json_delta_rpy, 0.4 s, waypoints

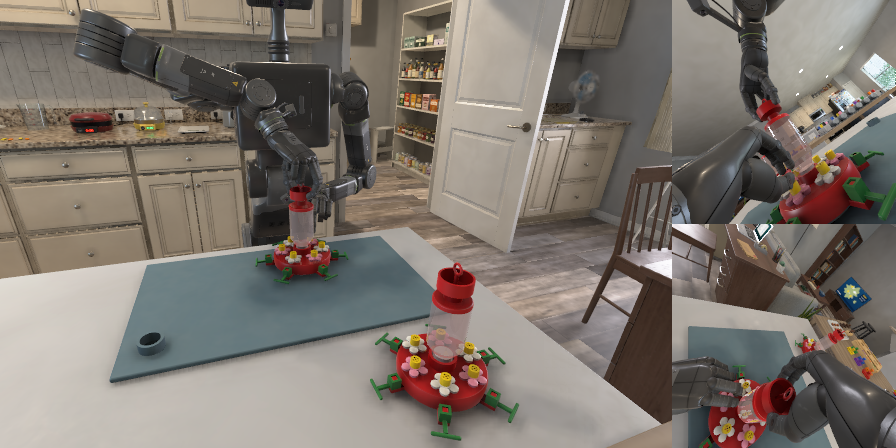R 378 -26 205, 1 -2 -100, 72 69 -1, 44, tips 16 17 124, 24 76 125, 6 76 125, -10 42 56, -22 41 51. L 340 5 82, 80 -26 -54, -52 15 -84, 2, tips 16 -39 124, 24 -56 125, 6 -56 125, -10 -40 66, -21 -39 59. Base. Camera 1160 -195 462, -87 29 -39, 31 95 2

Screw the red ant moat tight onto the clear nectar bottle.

{"right": {"position": {"x": 1.7, "y": 0.3, "z": -2.3}, "rotation": {"roll": 1.4, "pitch": 0.7, "yaw": -49.3}, "grip": 0.30, "thumb": {"thumb_x": 0.3, "thumb_y": 27.1, "thumb_z": -7.0}, "index": {"index_x": -1.7, "index_y": -14.9, "index_z": -2.5}, "middle": {"middle_x": -0.3, "middle_y": -13.1, "middle_z": -3.3}, "ring": {"ring_x": -0.1, "ring_y": 0.2, "ring_z": -0.1}, "little": {"little_x": 0.6, "little_y": -0.4, "little_z": 0.3}}, "left": {"position": {"x": -0.2, "y": -0.5, "z": -10.5}, "rotation": {"roll": 0.7, "pitch": 0.8, "yaw": -0.1}, "grip": 0.37, "thumb": {"thumb_x": -2.7, "thumb_y": 33.8, "thumb_z": 2.9}, "index": {"index_x": -0.5, "index_y": -0.6, "index_z": 0.7}, "middle": {"middle_x": 0.0, "middle_y": -0.2, "middle_z": 0.1}, "ring": {"ring_x": -0.1, "ring_y": -0.1, "ring_z": -0.7}, "little": {"little_x": 0.2, "little_y": -0.1, "little_z": 0.0}}, "base": {"forward": -0.1, "left": -0.2, "turn_left": 0.0}}
